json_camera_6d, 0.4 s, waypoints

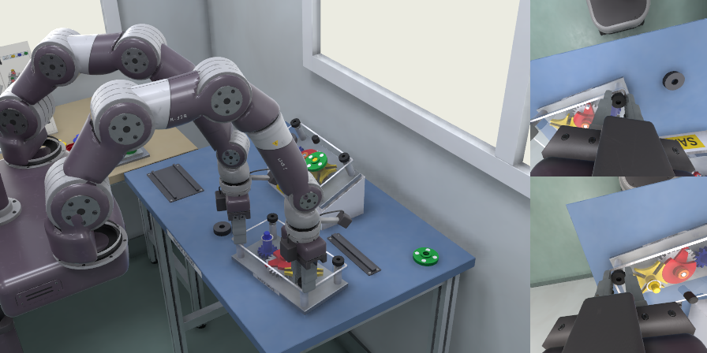R 80 215 1369, 5 84 54, -50 -45 74, 24. L -59 130 1511, 3 84 54, -14 -53 84, 26. Base. Camera 998, -4 -84 -54
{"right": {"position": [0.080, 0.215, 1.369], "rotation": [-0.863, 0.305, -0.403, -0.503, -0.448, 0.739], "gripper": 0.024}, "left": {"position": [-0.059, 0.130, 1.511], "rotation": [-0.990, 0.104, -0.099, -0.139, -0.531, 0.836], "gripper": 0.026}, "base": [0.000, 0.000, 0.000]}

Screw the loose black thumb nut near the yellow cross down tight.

{"right": {"position": [0.080, 0.214, 1.368], "rotation": [-0.857, 0.309, -0.413, -0.514, -0.445, 0.733], "gripper": 0.036}, "left": {"position": [-0.058, 0.130, 1.511], "rotation": [-0.988, 0.107, -0.109, -0.149, -0.523, 0.839], "gripper": 0.036}, "base": [0.000, 0.000, 0.000]}
